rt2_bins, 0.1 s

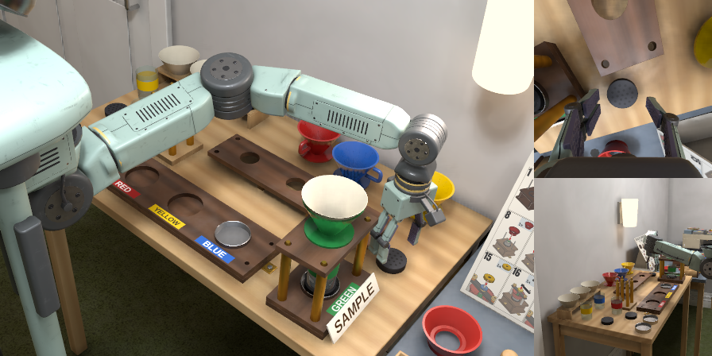R 682 -423 54, 0 0 -100, 94 -34 0, 74. Base. Camera -180 -765 906, 62 48 -62, 65 -76 6

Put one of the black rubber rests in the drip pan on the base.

0 128 128 125 128 128 128 98 128 128 128
